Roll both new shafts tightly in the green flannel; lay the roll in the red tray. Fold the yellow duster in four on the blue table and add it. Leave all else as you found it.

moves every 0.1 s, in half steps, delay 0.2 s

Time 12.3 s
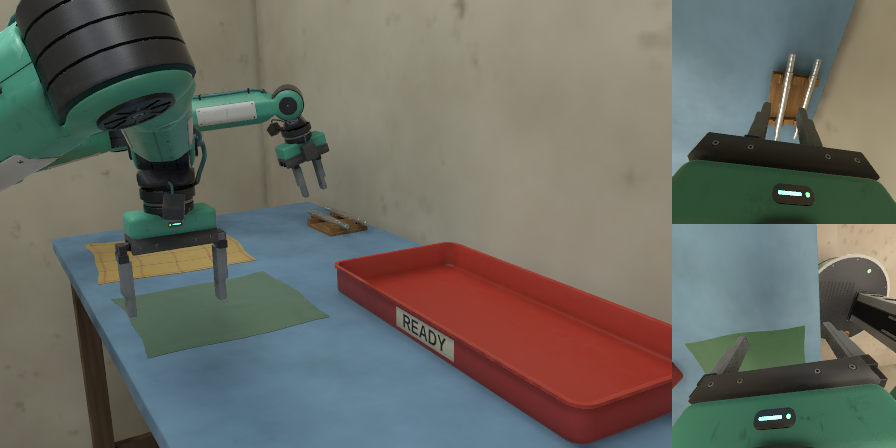C514 R446580458500600500412500452110e460498371 L489577629524596513584473546038e383534612

hold
hold
L511520491500500500489
L521542485
L527558483
R499502498 L523558488
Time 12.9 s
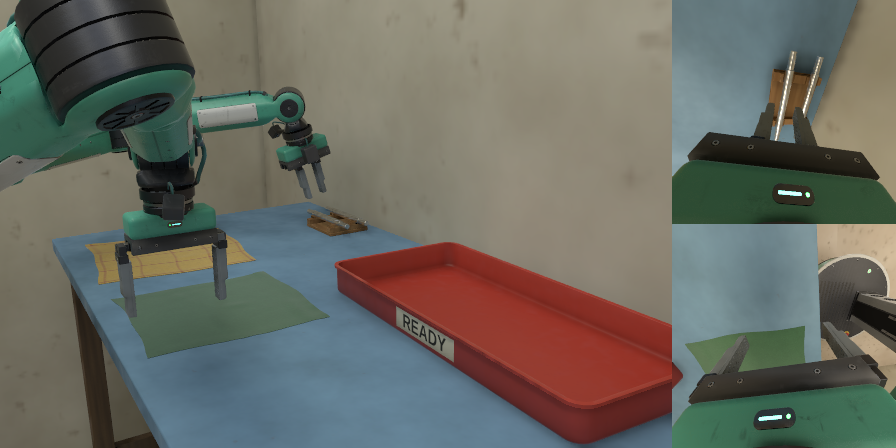C514 R446580458500600500412500452110e460498371 L490580627524596513584473546027e384535612

L516550495
L512540500
L505522501
hold
hold
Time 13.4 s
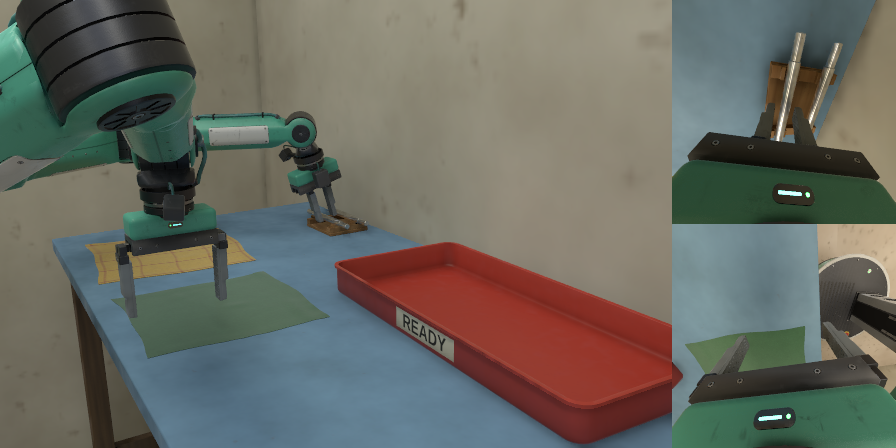C514 R446580458500600500412500452110e460498371 L496593626524596513584473547027e389540609

hold
hold
hold
L499500498500500500473
hold
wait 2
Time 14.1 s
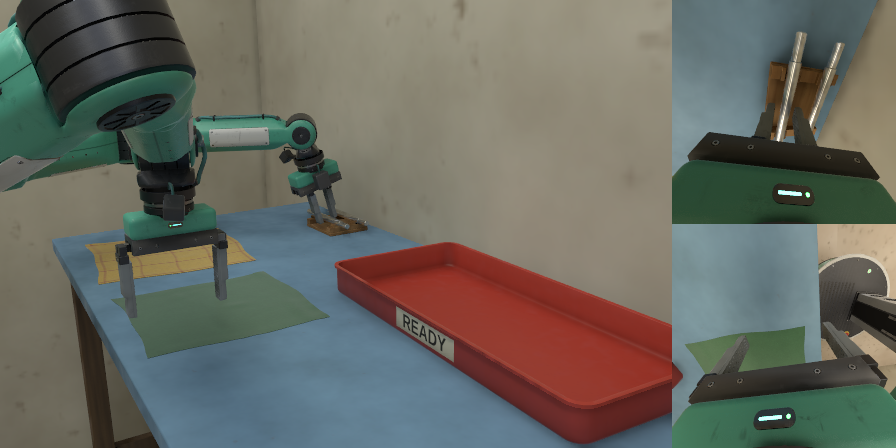C514 R446580458500600500412500452110e460498371 L496593626524596513584473547023e389541609

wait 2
L500486500
L500458500e501478497
L494430487e496464500
L482418467
L471436441499500503500
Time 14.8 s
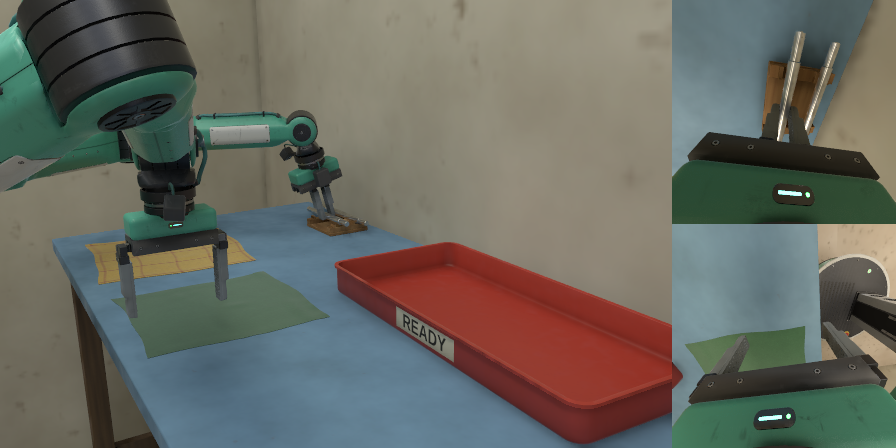C514 R446580458500600500412500452110e460498371 L496590626524596513584473547014e390539609

L459466417498500504500
L452494398497502507500
L447502394497502507500
L448502391494502506500e482498509
L446502392494500506500e487494506
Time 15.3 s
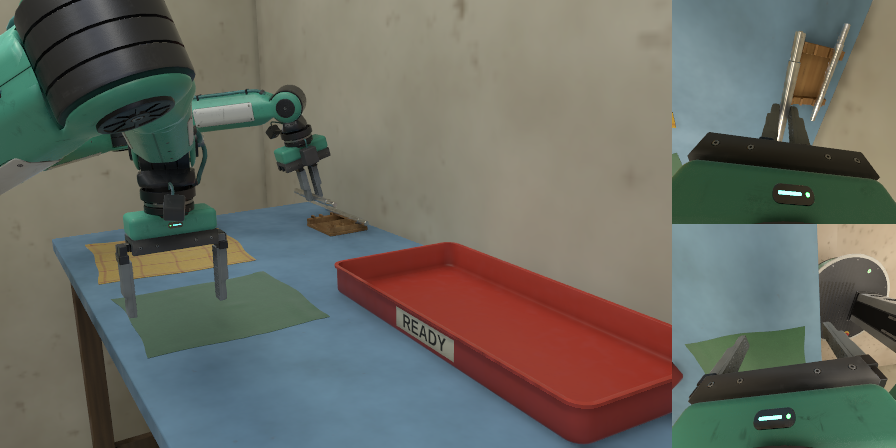C514 R446580458500600500412500452110e460499370 L488577610521597512585475546014e383534612

L449502393496500505500e490494504
L447504394497500507500e500500500
L449502393497502507500e503496498
L448504391495502508500
L446504392
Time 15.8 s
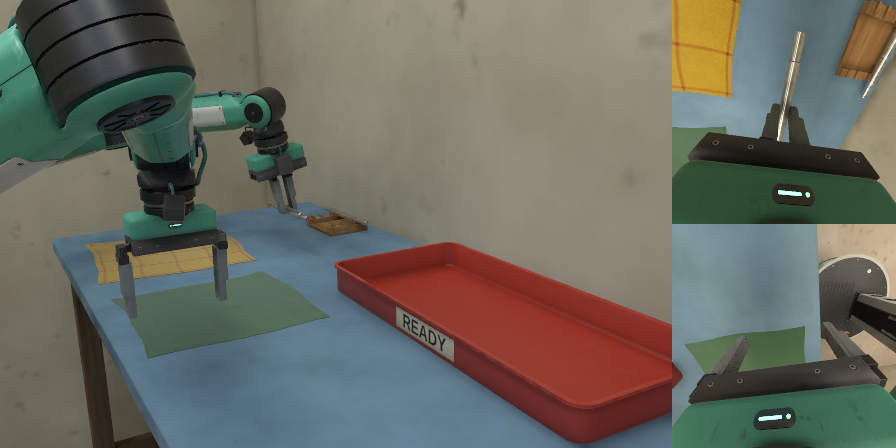C514 R446580458500600500412500452110e460498371 L475577582517598509586481547014e379533613

L449500393496500505500
L449502393495500508500
L448504391495502508500e535492484
L447504394496502505500e539490479
L446502392496500505500e544492476
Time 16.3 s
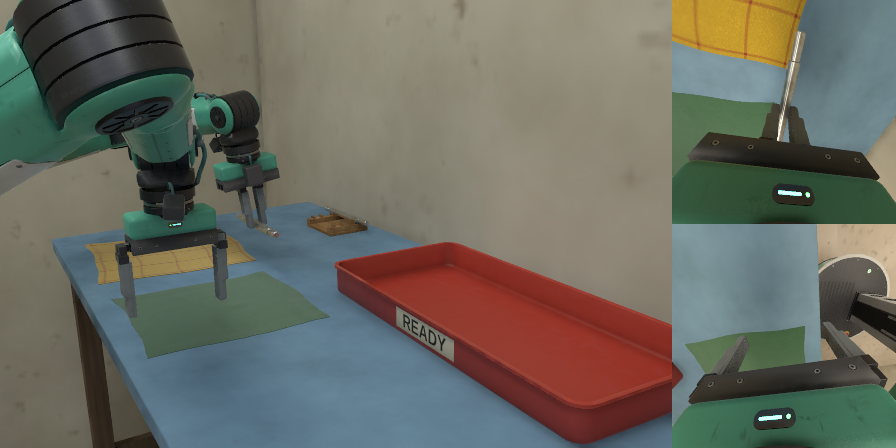C514 R446580458500600500412500452110e460499370 L461578555511599506587487547014e384532611

L449502393497500507500e552496470
L449502393495502508500e555492467
L449502393494502506500e558490460
L447502394496502505500
L447502394497500507500
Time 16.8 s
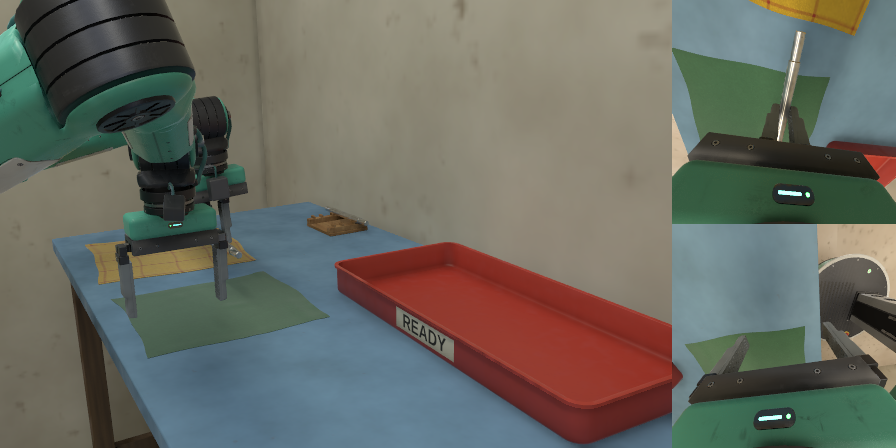C514 R446580458500600500412500452110e460498371 L448579527506600504588493546014e396530605

L450504395497500507500
L456522409496502505500
L467550434
L479570461497500502500e528536476
L491574485e513538490
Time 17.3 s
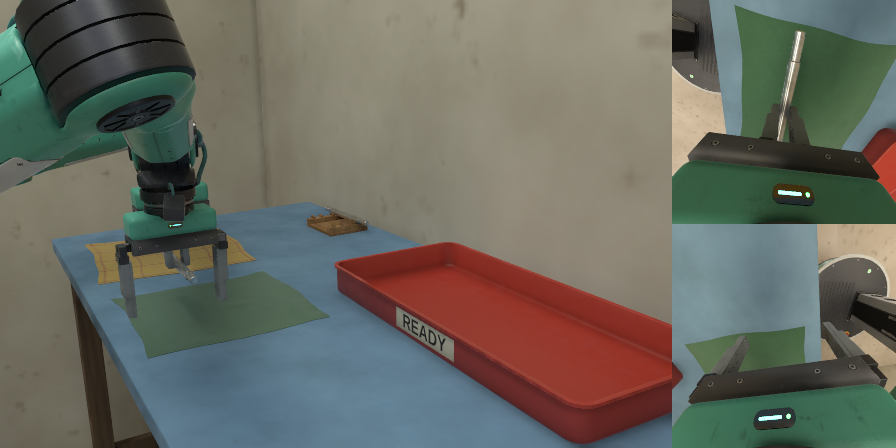C514 R446580458500600500412500452110e460498371 L435581501501600501589498546014e412529591

L496564498e503534501
L497548499
L498528501
hold
hold
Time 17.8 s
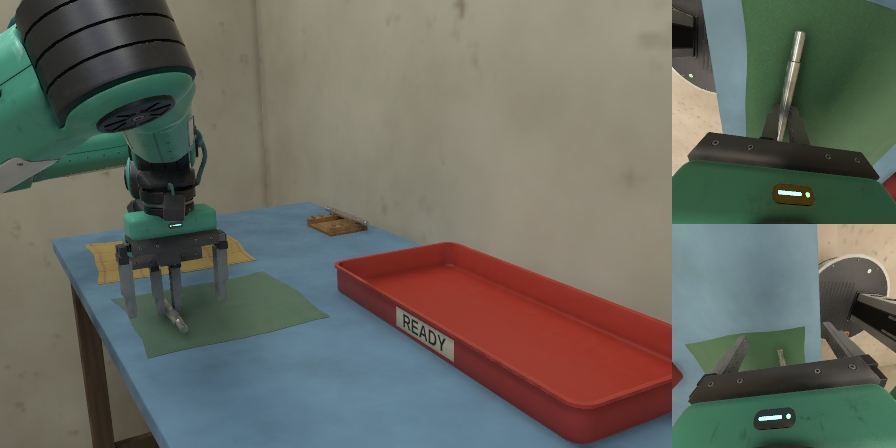C514 R446580458500600500412500452110e460499371 L433598496500600500589500546014e416538588

hold
L500500500
hold
hold
hold
L497502499500500500512
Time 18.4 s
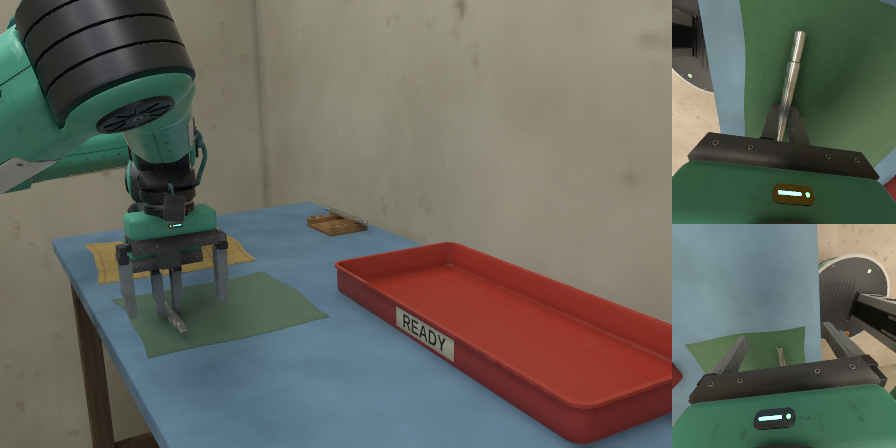C514 R446580458500600500412500452110e460499371 L433598496500600500589500546014e416538588

hold
hold
L498482501
L498458501
L502432508
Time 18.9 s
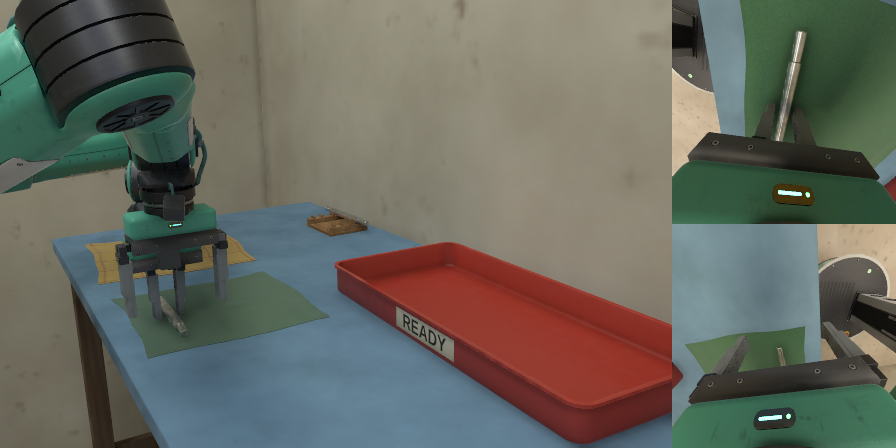C514 R446580458500600500412500452110e460498370 L433598496500600500589500546026e416538588

L511418522502500499500
L523428549503500498500
L534454575502500496500
L544478595502500496500
L545492601504500495500e436500553
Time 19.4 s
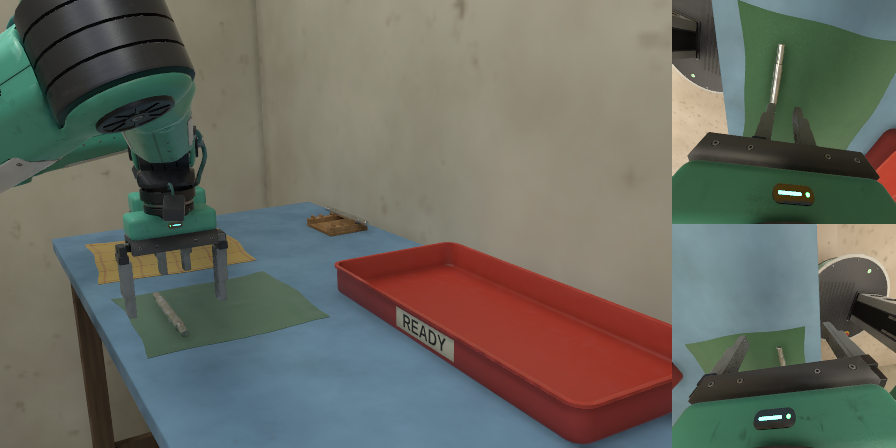C514 R446580458500600500412500452110e460499371 L436580503501600501589498546026e412529591

L546498603504498495500e438504548
L548498602503498493500e441504541
L549500604503500493500
L548498602505500492500
L546498603
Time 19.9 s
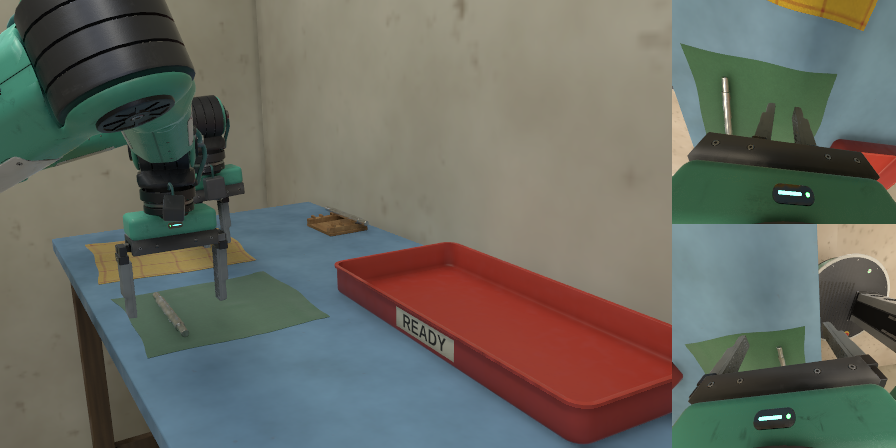C514 R446580458500600500412500452110e460498370 L449578530506600503588494546026e395530605

L548498602504498495500
L548498602504498495500
L548498602505500492500
L548498602505500492500e476498510
L548498602
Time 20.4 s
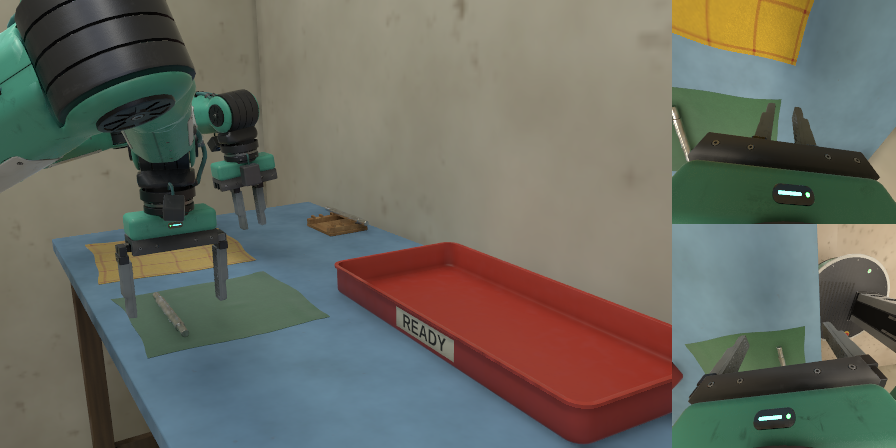C514 R446580458500600500412500452110e460498370 L462577557510599505588489546026e384532611

L548496602503498493500
L548498602505498492500
L548498602
L550498601504500495500
L550498601505500492500e511500495
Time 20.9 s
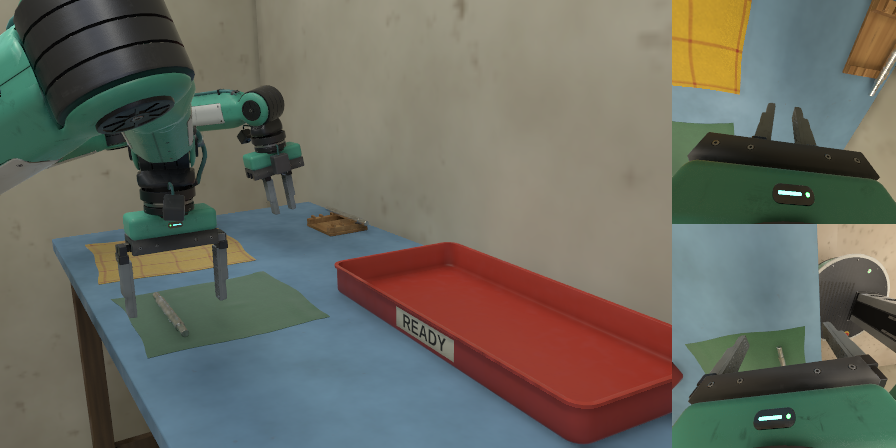C514 R446580458500600500412500452110e460499370 L475577585515598508587483547026e380533613

L548496602505500492500e516496492
L549496599503500493500e528496488
L549498599503500493500e533498485
L549496599505498492500
L549496599
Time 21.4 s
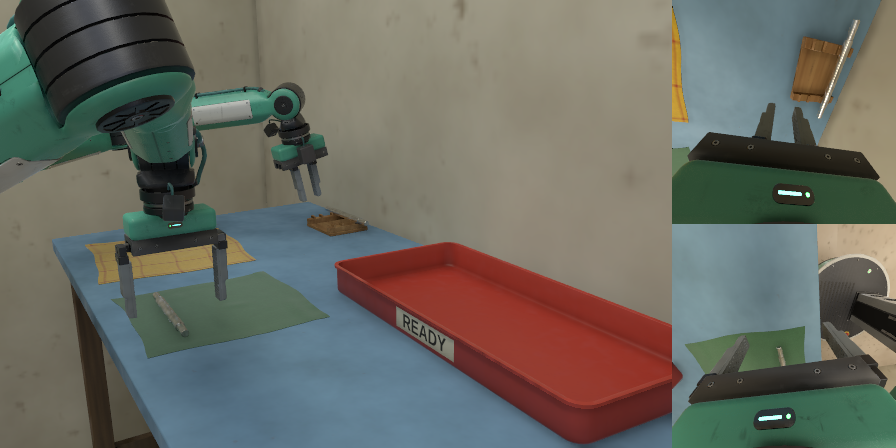C514 R446580458500600500412500452110e460499371 L488576612520598510586478546026e384533612

L544496583504500495500
L534498564504500495500
L519498535
L507498512
hold
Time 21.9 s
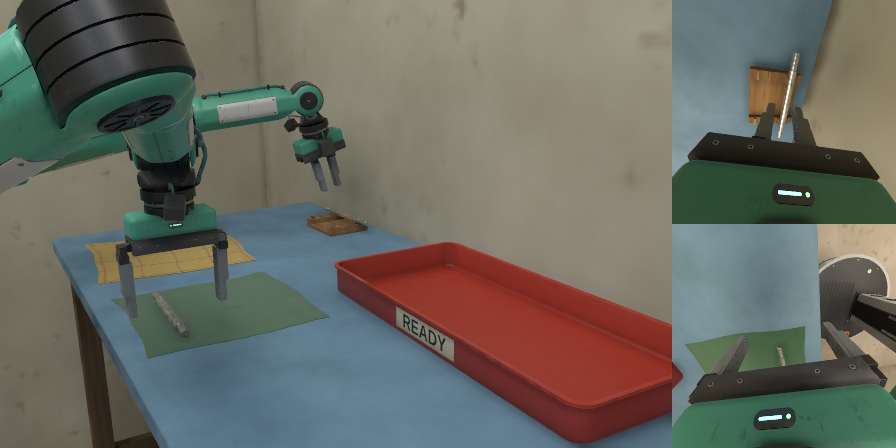C514 R446580458500600500412500452110e460499370 L499575635524596513585473546026e395533605

hold
L514524492
L528548485
L535564484
L529562487
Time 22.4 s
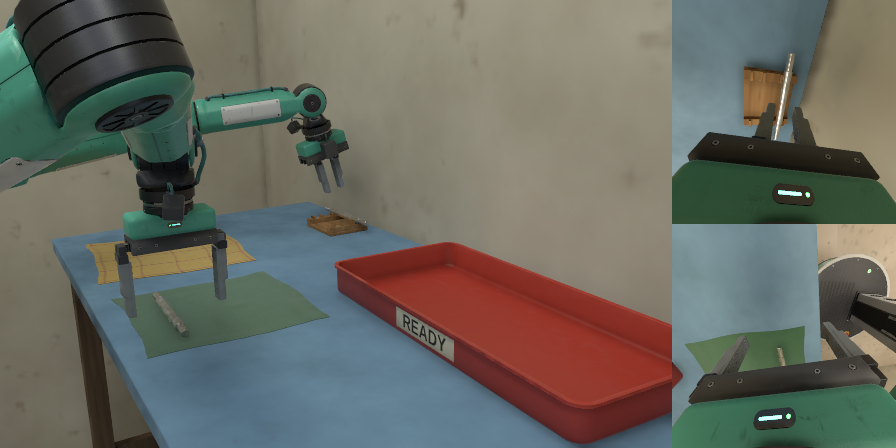C514 R446580458500600500412500452110e460499370 L501578634524596513584473546026e397534604

L520554495
L514544501
L507526500
hold
hold
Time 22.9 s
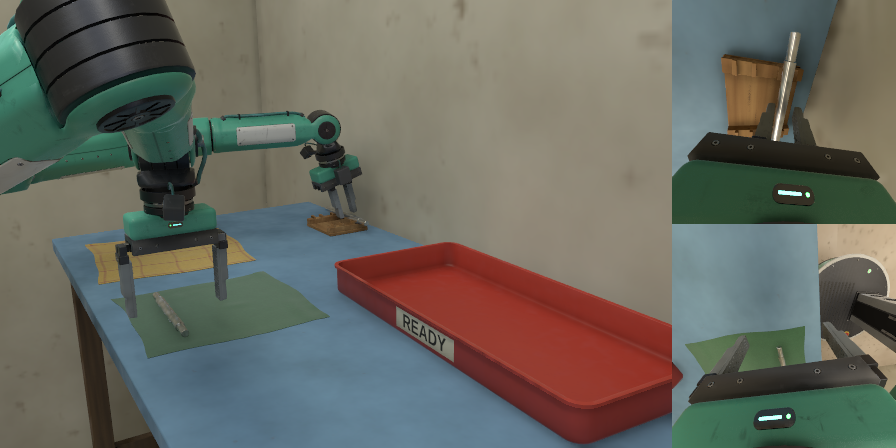C514 R446580458500600500412500452110e460499370 L508593633524596513584473546026e405541599

hold
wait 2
L498500501
hold
L497500499
hold
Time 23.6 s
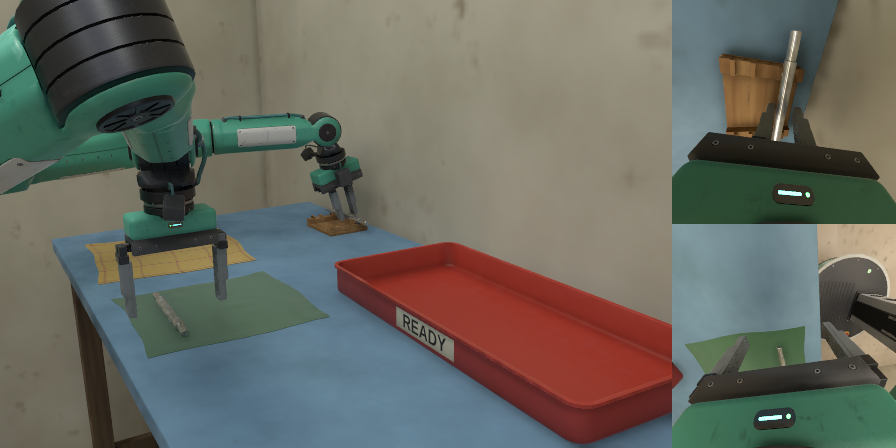C514 R446580458500600500412500452110e460499370 L508593633524596513584473546026e405542598

hold
hold
L497500499500500500474
hold
hold
hold
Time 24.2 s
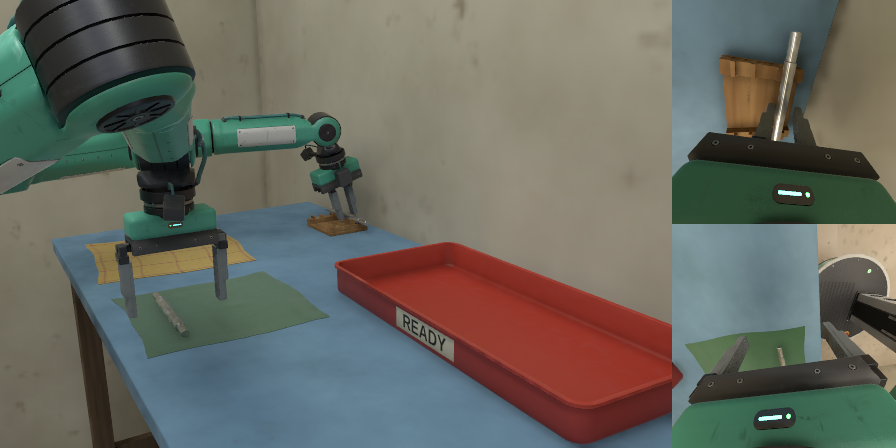C514 R446580458500600500412500452110e460499370 L508593633524596513584473546020e405542598

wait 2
L499484498e500486500
L499454498
L492428486
L480420463
L467436438499500503500
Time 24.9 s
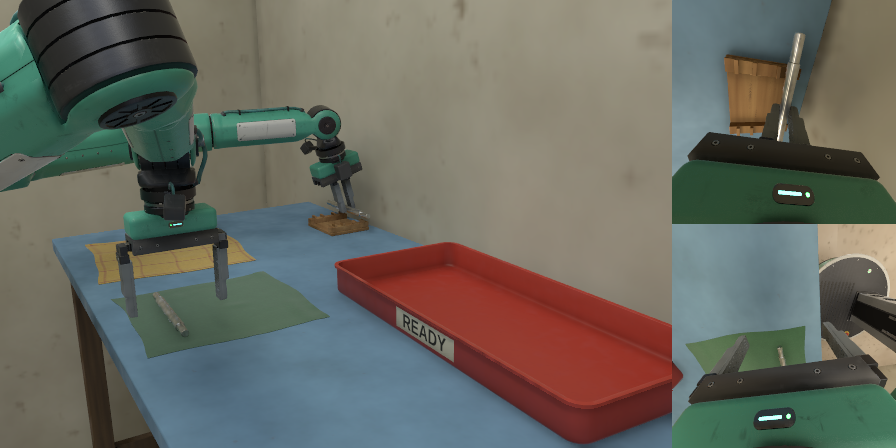C514 R446580458500600500412500452110e460498371 L508587633524596513584473546014e405539598

L455468411496502505500e450484533
L448494396496502505500e450494533
L443502392496500505500e454496528
L443500392494500506500e463494520
L442502390495500508500
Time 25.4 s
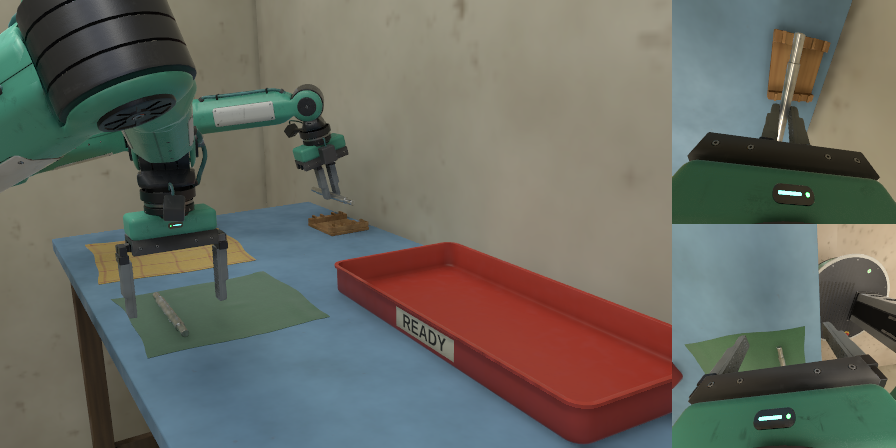C514 R446580458500600500412500452110e460498371 L498577613521597512585475546014e394534606

L444502389497502507500
L445502391497502507500
L443502392494500506500
L443502392494500506500
L443502392497500507500e503494498
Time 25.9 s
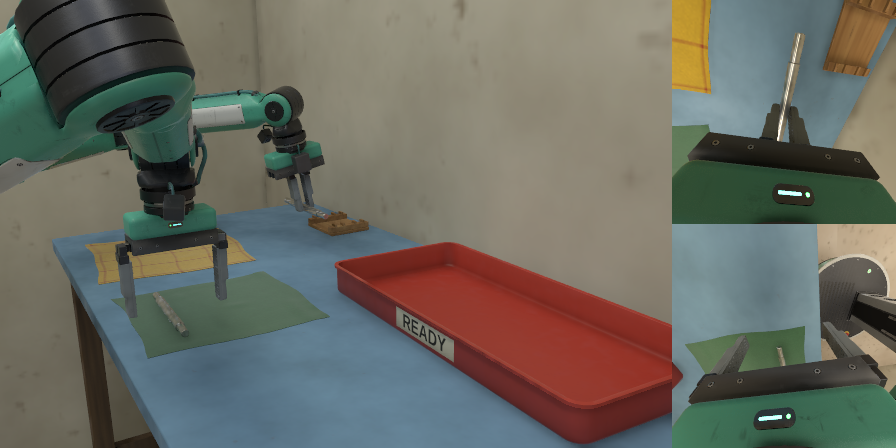C514 R446580458500600500412500452110e460499370 L483577585516598509587481546014e386533610

L445502391497502507500e510488494
L444502389495502508500
L442502390
L445502391496500505500
L445502391495500508500
